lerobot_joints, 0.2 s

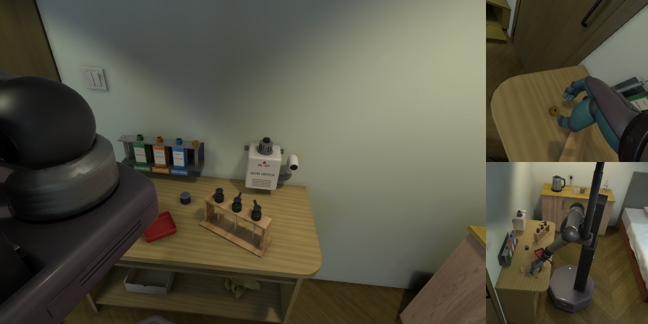R joints -97 85 -28 115 5 -46 46, 253 356 60, 7 4 -100, 63 78 7, 39, tips 15 20 124, 24 74 126, 7 74 126, -10 41 66, -22 39 60. Torso joints 780. Base. Camera -127 -327 676, 79 25 -55, 35 -93 8
{"j1.pos": -97.4, "j2.pos": 84.6, "j3.pos": -28.3, "j4.pos": 114.5, "j5.pos": 4.6, "j6.pos": -46.4, "j7.pos": 46.2, "grip.pos": 40, "thumb_x.pos": 14.7, "thumb_y.pos": 20.1, "thumb_z.pos": 124.4, "index_x.pos": 23.8, "index_y.pos": 73.8, "index_z.pos": 125.5, "middle_x.pos": 6.6, "middle_y.pos": 73.6, "middle_z.pos": 125.6, "ring_x.pos": -10.0, "ring_y.pos": 40.6, "ring_z.pos": 65.8, "little_x.pos": -21.6, "little_y.pos": 38.9, "little_z.pos": 59.6, "t1.pos": 779.7, "forward.pos": 0.0, "left.pos": 0.0, "turn_left.pos": 0.0}

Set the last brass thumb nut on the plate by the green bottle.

{"j1.pos": -97.4, "j2.pos": 85.6, "j3.pos": -28.0, "j4.pos": 113.7, "j5.pos": 5.2, "j6.pos": -46.3, "j7.pos": 46.0, "grip.pos": 40, "thumb_x.pos": 14.8, "thumb_y.pos": 20.2, "thumb_z.pos": 124.4, "index_x.pos": 23.8, "index_y.pos": 73.6, "index_z.pos": 125.5, "middle_x.pos": 6.6, "middle_y.pos": 73.7, "middle_z.pos": 125.5, "ring_x.pos": -10.1, "ring_y.pos": 40.7, "ring_z.pos": 65.9, "little_x.pos": -21.3, "little_y.pos": 38.9, "little_z.pos": 59.7, "t1.pos": 779.7, "forward.pos": 0.0, "left.pos": -0.1, "turn_left.pos": 0.0}
